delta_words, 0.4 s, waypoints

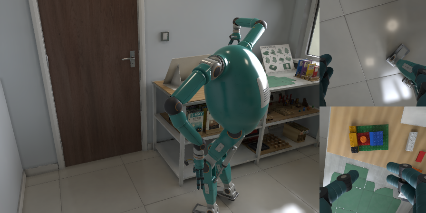R 657 379 2244, 2 100 -1, -67 2 74, 45, tips 0 -32 145, 12 30 146, -12 30 146. L 221 958 1224, 0 100 1, -10 -1 100, 126, tips 0 75 145, 12 -74 147, -12 -74 147. Base. Camera 1480, 0 38 93, 100 0 0

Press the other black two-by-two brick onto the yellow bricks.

R left 2 up 1 tipaway 0 open 1t500500500i500500500m500500500 L left 1 down 1 tipaway 0 B538554509
